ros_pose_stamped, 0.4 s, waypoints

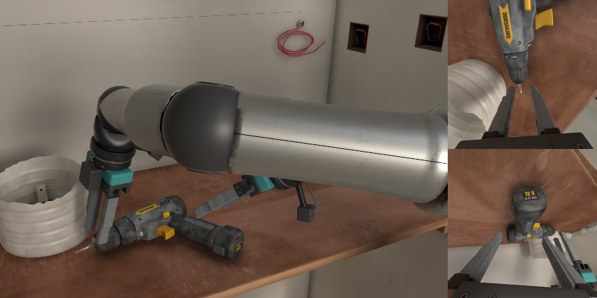R 413 315 849, 56 55 -62, -51 82 26, 80. L 450 521 835, 16 24 -96, -93 -28 -22, 30. Camera -211 594 1251, 83 -40 -39, -43 -90 0
right_pose: {position: {x: 0.4134, y: 0.3148, z: 0.8488}, orientation: {x: -0.195, y: 0.878, z: 0.231, w: 0.372}}
right_gripper: {position: 0.0800}
left_pose: {position: {x: 0.4498, y: 0.5210, z: 0.8351}, orientation: {x: -0.801, y: 0.581, z: 0.006, w: 0.143}}
left_gripper: {position: 0.0299}

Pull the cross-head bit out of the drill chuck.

right_pose: {position: {x: 0.4146, y: 0.3240, z: 0.8339}, orientation: {x: -0.195, y: 0.878, z: 0.231, w: 0.372}}
left_pose: {position: {x: 0.4498, y: 0.5207, z: 0.8348}, orientation: {x: -0.801, y: 0.581, z: 0.006, w: 0.142}}
left_gripper: {position: 0.0171}
